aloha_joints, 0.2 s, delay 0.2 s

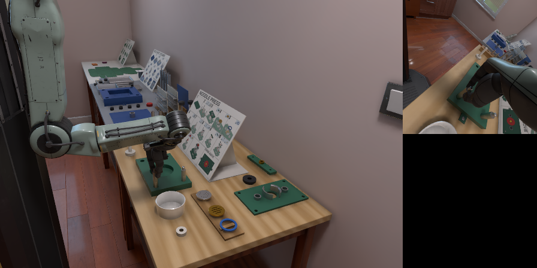R joints -14 -12 108 38 -105 -98, 283 175 848, -2 2 -100, -50 87 3, 4, tips 20 40 148, 21 72 150, 8 54 76, -13 52 67. Torso joints 765. Base. Camera 391 -726 1397, 6 91 -40, 100 -5 3
[-0.252, -0.208, 1.890, 0.669, -1.834, -1.712, 0.03, 0.020, 0.040, 0.148, 0.021, 0.072, 0.150, 0.008, 0.054, 0.076, -0.013, 0.052, 0.067, 0.765, 0.000, 0.000, 0.000]

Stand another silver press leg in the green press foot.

[-0.251, -0.208, 1.858, 0.664, -1.808, -1.734, 0.00, 0.022, 0.051, 0.145, 0.023, 0.061, 0.147, 0.008, 0.053, 0.076, -0.013, 0.052, 0.067, 0.765, 0.000, 0.000, 0.000]
